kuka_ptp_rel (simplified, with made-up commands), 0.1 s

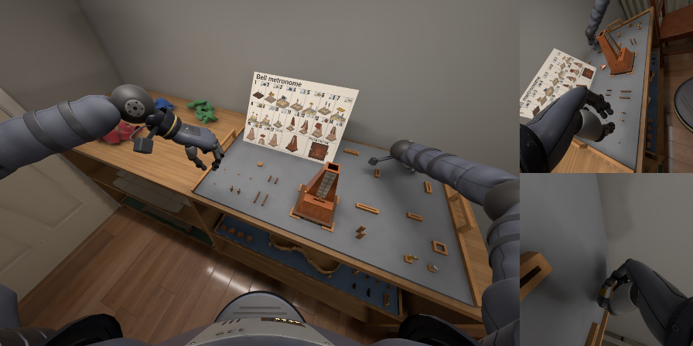R joints 72 50 -99 52 31 -58 41, 619 -631 852, -26 -66 -70, 93 -36 0, 5, tips 15 31 124, 16 58 126, 7 43 71, -10 40 63, -22 39 57. L joints 91 57 -88 112 106 -58 -25, 475 147 1027, 0 0 -100, -26 97 0, 13, tips 15 -33 124, 24 -60 125, 6 -61 126, -10 -40 66, -22 -39 60. Torso joints 703. Base. Head 0 50. Camera 127 0 1410, 64 0 -77, 0 -100 0

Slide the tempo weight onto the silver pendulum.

R: PTP_REL {A1 0.50, A2 0.41, A3 0.23, A4 0.60, A5 0.13, A6 -0.46, A7 -0.56}
R: GRIP(0.0)
L: GRIP(12.3)
